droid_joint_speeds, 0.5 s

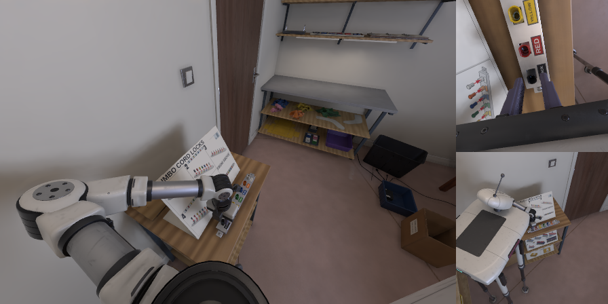R joints -52 97 110 139 100 72 -44, 538 -73 53, 0 0 -100, -68 -74 0, 27. Torso joints 683. Base. Camera 251 -21 682, 72 -19 -66, -25 -97 0

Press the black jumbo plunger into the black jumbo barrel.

[-0.24, 0.22, -0.51, -0.01, -0.55, 0.17, 0.41, 0.75, -0.004, 0.000, 0.000, 0.000]
